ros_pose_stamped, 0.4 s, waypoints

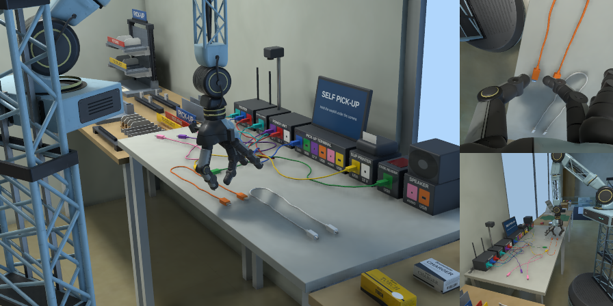R 368 -268 69, -1 -6 -100, 98 -22 0, 25, tips 0 -25 175, 30 124 157, 0 23 178, -30 125 157. Base. Camera -932 -1194 705, 78 53 -33, 55 -83 -4
pose: {position: {x: 0.3676, y: -0.2681, z: 0.0687}, orientation: {x: 0.779, y: 0.626, z: -0.022, w: 0.018}}
gripper: {position: 0.0247}
thumb: {thumb_x: 0.0000, thumb_y: -0.0250, thumb_z: 0.1754}
index: {index_x: 0.0303, index_y: 0.1243, index_z: 0.1571}
middle: {middle_x: 0.0000, middle_y: 0.0231, middle_z: 0.1783}
ring: {ring_x: -0.0303, ring_y: 0.1246, ring_z: 0.1569}
base: {forward: 0.0000, left: 0.0000, turn_left: 0.000}

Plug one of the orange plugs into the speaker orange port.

pose: {position: {x: 0.3696, y: -0.2739, z: 0.0191}, orientation: {x: 0.782, y: 0.623, z: -0.023, w: 0.018}}
thumb: {thumb_x: 0.0000, thumb_y: -0.0253, thumb_z: 0.1755}
index: {index_x: 0.0303, index_y: 0.1239, index_z: 0.1577}
middle: {middle_x: 0.0000, middle_y: 0.0231, middle_z: 0.1775}
ring: {ring_x: -0.0303, ring_y: 0.1239, ring_z: 0.1578}
